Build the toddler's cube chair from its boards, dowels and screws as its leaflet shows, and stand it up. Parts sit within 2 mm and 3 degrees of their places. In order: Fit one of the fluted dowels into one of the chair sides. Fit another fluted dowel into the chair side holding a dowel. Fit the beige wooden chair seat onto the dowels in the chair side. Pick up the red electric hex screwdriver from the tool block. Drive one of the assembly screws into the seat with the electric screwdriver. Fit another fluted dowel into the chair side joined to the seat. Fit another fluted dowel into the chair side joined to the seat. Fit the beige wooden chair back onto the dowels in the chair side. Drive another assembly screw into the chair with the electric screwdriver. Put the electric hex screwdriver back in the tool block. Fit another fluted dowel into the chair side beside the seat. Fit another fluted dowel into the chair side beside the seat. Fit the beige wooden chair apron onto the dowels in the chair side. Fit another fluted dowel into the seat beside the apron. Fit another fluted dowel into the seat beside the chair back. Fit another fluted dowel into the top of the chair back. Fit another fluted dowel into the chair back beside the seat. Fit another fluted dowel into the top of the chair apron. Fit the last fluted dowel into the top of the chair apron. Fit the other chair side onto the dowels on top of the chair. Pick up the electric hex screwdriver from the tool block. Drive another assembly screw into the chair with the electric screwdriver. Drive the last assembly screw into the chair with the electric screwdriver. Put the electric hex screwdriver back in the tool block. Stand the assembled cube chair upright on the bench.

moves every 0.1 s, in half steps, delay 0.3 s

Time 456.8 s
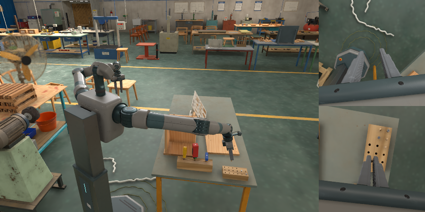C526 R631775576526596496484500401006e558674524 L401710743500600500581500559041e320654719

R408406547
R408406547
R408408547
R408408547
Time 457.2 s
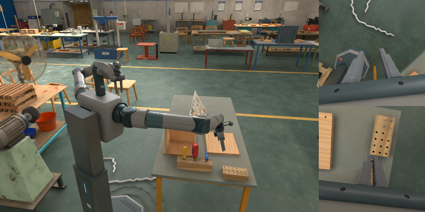C526 R616759584526596496484501401006e556667517 L401710743500600500581500559041e320654719

R407408549
R407408549
R407408549e504460531
R404412550e505456543
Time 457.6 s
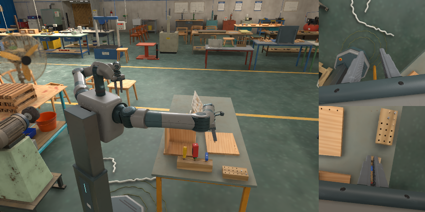C526 R601743593526596496484501401006e556662515 L401710743500600500581500559041e320654719

R398428553e506456550
R389446557
R383472561
R379490564
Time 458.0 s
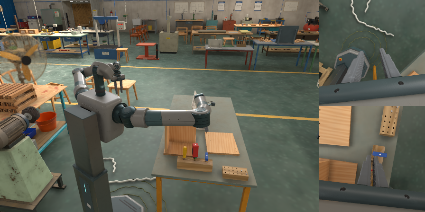C526 R585728601526596496484501401006e556656519 L401710743500600500581500559041e320654719

R379504564
R379506564e504476597
R379508564e500476604
R379508564e496474608
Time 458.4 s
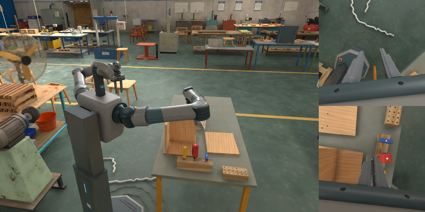C526 R566722611526596496484500401006e557650529 L401710743500600500581500559041e320654719

R377508563
R377508563
R380508562
R380508562e473488626
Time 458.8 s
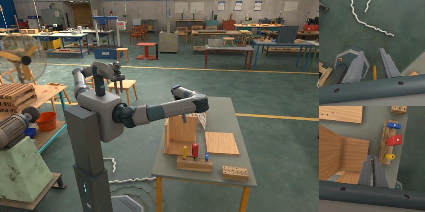C526 R546723623526596496484500401006e558646546 L401710743500600500581500559041e320654719

R389512557e466488622
R403518549
R434526531
R468530515
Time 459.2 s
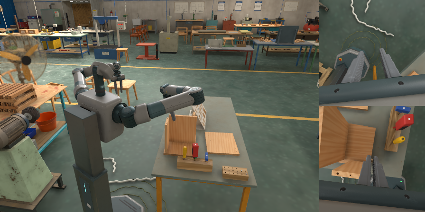C526 R525725634526596496484500401006e555643568 L400711743500600500581500559041e320654719

R492522503
R500512496
hold
hold
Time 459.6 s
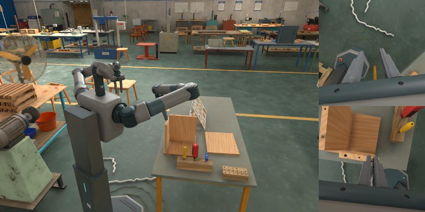C526 R512729641526596496484500401006e550643582 L400711743500600499581500559041e320654719

hold
hold
hold
hold
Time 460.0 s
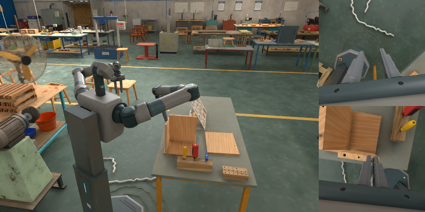C526 R512730641525597496484500401006e550644582 L400710743500600500581500559041e320654719

R503500495
R505500494
hold
hold
hold
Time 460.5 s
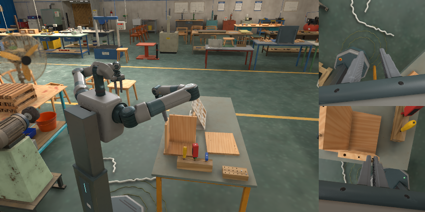C526 R512730641525597496484500401006e550644582 L400711743500600499581500559041e319654719

R498502495500498500500
R497504492
R498506490501498498500
R499508493
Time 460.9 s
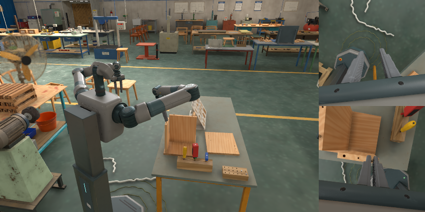C526 R513730641525597496484500401006e551645582 L400711743500600499581500559041e320654719

R498508495
R499510497
R499510497
R500512496
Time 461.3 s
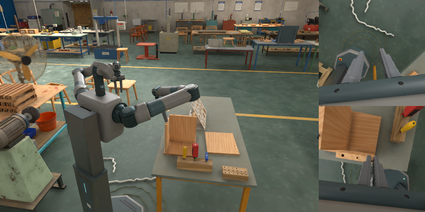C526 R513732640526596496485500401006e551645582 L400711743500600499581500559041e320654719

hold
hold
hold
hold
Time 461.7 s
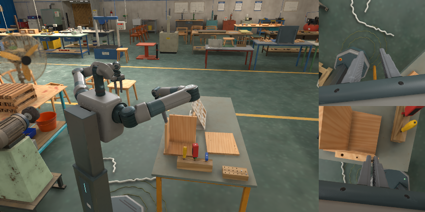C526 R512733640526596497485501401006e551646582 L400711743500600499581500559041e320654719

R505510496
R503518495
R503524495
R503526495
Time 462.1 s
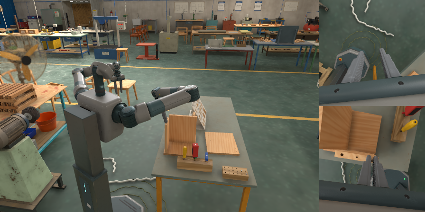C526 R512734640526596497485501401006e551647582 L400711743500600499581500559041e320654719

R503516495
R503504495499500502510
R503498495
hold
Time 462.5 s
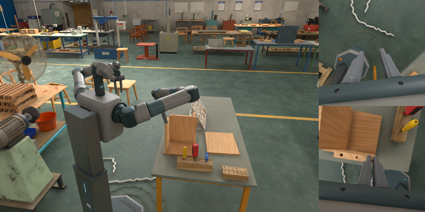C526 R512735640527596497485501401006e551648583 L400710743500600500581500559041e320654719

R499494497
R497494496
R496488498
R496480498
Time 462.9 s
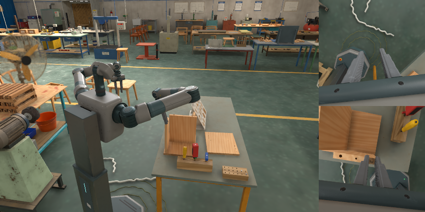C526 R513735640526597496485500401016e551648582 L401711743500600499581500559041e320654719

R496474498
R496474498
R499480497
hold
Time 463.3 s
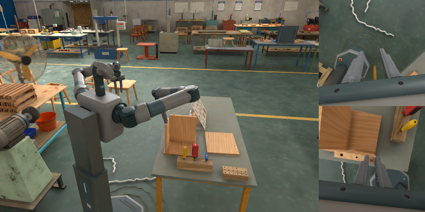C526 R512733640526597496485500401016e551647582 L400710743500600499581500559041e319654719

R499496497
hold
R499500497500500500484
hold
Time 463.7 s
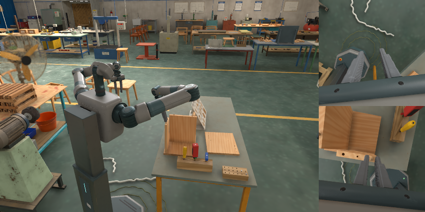C526 R512730640526596496485500401016e551645582 L400711743500600499581500559041e320654719

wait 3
R499506497
R501514498
R501522498
R502528496e501514507
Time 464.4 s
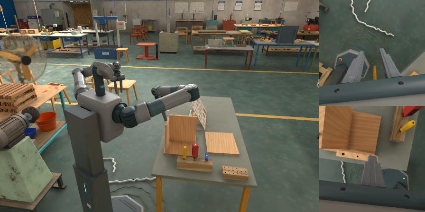C526 R512730640526596496485500401000e551645582 L400711743500600499581500559041e320654719

R500534496
R500544496
R502550496
R503548495
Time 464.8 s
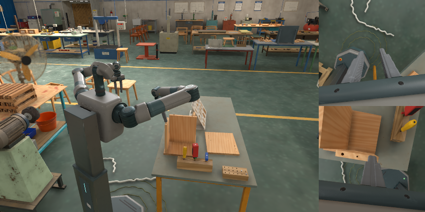C526 R512732640526596496485500401000e551646583 L400710743500600500581500559041e320654719

R501544494
hold
R503530495
R505512494
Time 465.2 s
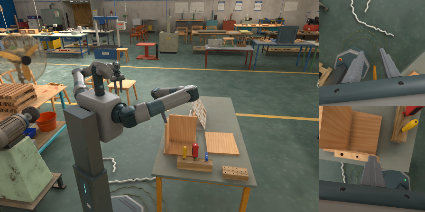C526 R512735640528596497485501401000e551647584 L400710743500600500581500559041e320654719

R506480492
R516448486500500504516
R546432468e514464433
R574434448e525472400
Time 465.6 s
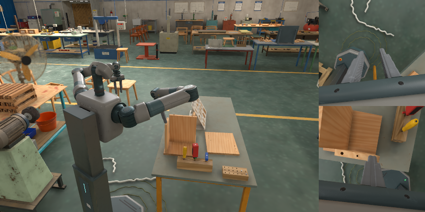C526 R511735641527596497485501401000e550648584 L400711743500600499581500559041e320654719

R598452433500500500500e529486380
R611464429e527500374
R616472429e522510376
R617478430e516514378
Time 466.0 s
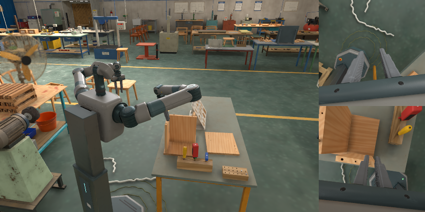C526 R518726637526597497485500401016e553643574 L401711743500600499581500559041e320654719

R616492429e512522382
R614508428e507530391
R613528430e504538401
R610542431
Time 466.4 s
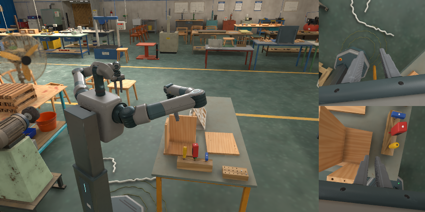C526 R537721625525597496485500401016e557644552 L400710743500600500581500559041e320654719

R609552433
R608554435
R608554435
R607552434
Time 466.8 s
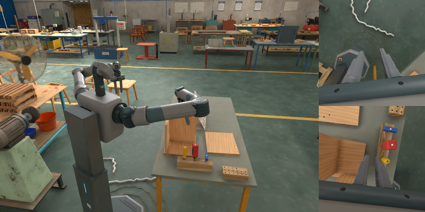C526 R556724613525597496485500401016e558649533 L400710743500600500581500559041e320654719

R607552434e491530448
R607552434e491522457
R607552434
R607552436
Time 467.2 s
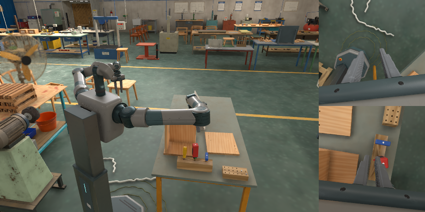C526 R575734602525597496485500401016e557657520 L401710743500600500581500559041e320654719

R606554435
R605556437
R600562437
R596572441
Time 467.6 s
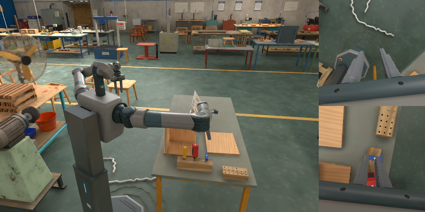C526 R594743591525597496485500401016e555661513 L401710743500600500581500559041e320654719

R588584447
R584592451e512528533
R580596454e512528542
R578596455
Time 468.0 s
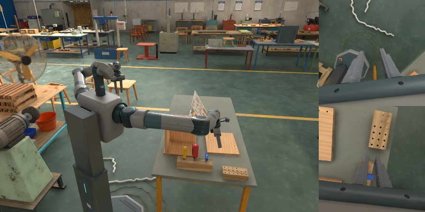C526 R611754580525597496485500401016e555666511 L401710743500600500581500559041e320654719

R578596455
R578596455
R574592457
R567584463
